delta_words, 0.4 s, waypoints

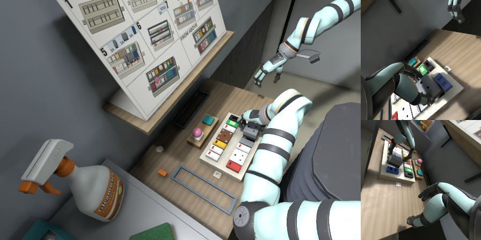R 261 550 568, 0 100 0, -98 0 -19, 51, tips 13 7 104, 18 71 105, 4 71 105. L 171 584 389, 12 99 3, 82 -9 -56, 39, tips 12 -13 105, 17 -65 105, 3 -65 105. Base. Camera 671, -11 79 61, 99 14 0

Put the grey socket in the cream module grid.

R near 1 open 1t500499500i500501500m500501500 L left 1 down 10 tipaway 0 close 15t501478496i499513497m500508498 B500499500
